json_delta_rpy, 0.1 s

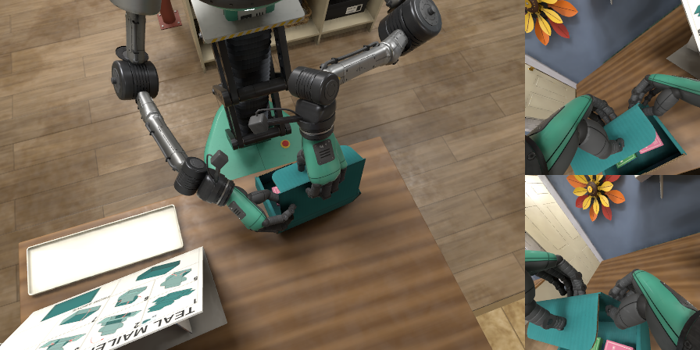R 545 -80 951, 0 91 -42, 100 0 -1, 2, tips 14 38 122, 20 53 123, 5 58 124, -12 63 122, -27 60 109. L 513 -32 999, -13 -2 -99, -99 -8 13, 36, tips 15 -21 125, 21 -73 125, 4 -72 125, -12 -72 122, -27 -73 109. Base. Camera 700 -198 1598, -35 12 -93, 32 95 1

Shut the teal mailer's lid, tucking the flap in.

{"right": {"position": {"x": -1.1, "y": -0.1, "z": 0.8}, "grip": 0.00, "thumb": {"thumb_x": -3.9, "thumb_y": -13.0, "thumb_z": 5.5}, "index": {"index_x": 0.1, "index_y": 2.6, "index_z": 0.5}, "middle": {"middle_x": 0.0, "middle_y": 3.0, "middle_z": 1.0}, "ring": {"ring_x": 0.0, "ring_y": 4.1, "ring_z": 1.5}, "little": {"little_x": 0.0, "little_y": 1.3, "little_z": 0.1}}}
